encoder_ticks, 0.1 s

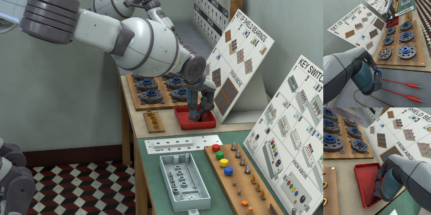R joints -7 98 13 105 106 -29 -24, 634 -513 3, -1 1 -100, 86 51 0, 1, tips 24 42 134, 27 71 136, 9 56 78. L joints 77 26 -40 102 65 -83 -18, 728 5 62, 0 0 -100, -37 93 0, 6, tips 24 -38 134, 27 -74 136, 8 -55 83. Torso joints 388. Base. Camera -86 -1877 707, 36 84 -40, 92 -40 -1
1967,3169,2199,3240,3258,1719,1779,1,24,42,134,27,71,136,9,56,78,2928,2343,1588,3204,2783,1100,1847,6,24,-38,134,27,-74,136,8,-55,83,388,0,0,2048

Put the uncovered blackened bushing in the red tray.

1963,3170,2198,3241,3254,1726,1780,2,24,41,134,27,72,136,9,56,79,2928,2343,1588,3204,2784,1100,1847,0,25,-43,132,28,-70,134,8,-55,82,388,0,0,2048
